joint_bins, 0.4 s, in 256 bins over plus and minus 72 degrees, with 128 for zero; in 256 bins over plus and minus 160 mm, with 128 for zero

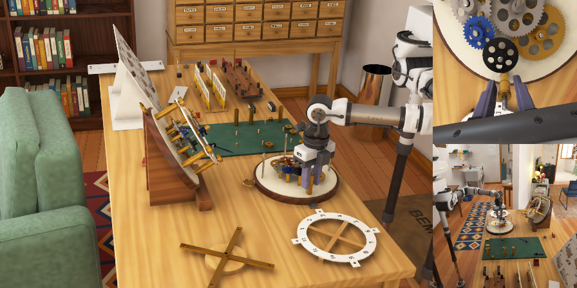R joints -90 92 92 114 89 88 40, 621 245 60, 0 0 -100, -90 -44 0, 29. Torso joints 607. Base. Camera 1077 1433 848, -14 -87 -48, -99 15 2

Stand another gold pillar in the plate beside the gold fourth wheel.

128 129 126 128 126 129 128 66 128 128 128 128
